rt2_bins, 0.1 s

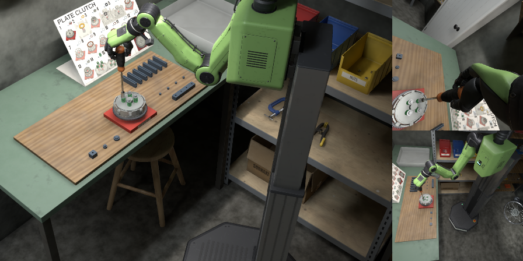R 548 -200 1162, 12 -33 -94, 94 34 0, 25, tips 14 24 124, 25 65 125, 6 63 124, -10 42 56. Base. Camera -8 1325 2317, 12 -72 -69, -98 -20 4

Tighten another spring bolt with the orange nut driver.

0 128 128 128 135 130 119 228 129 128 127 128 127 128 128 128 128 128 129 128 128 128 128
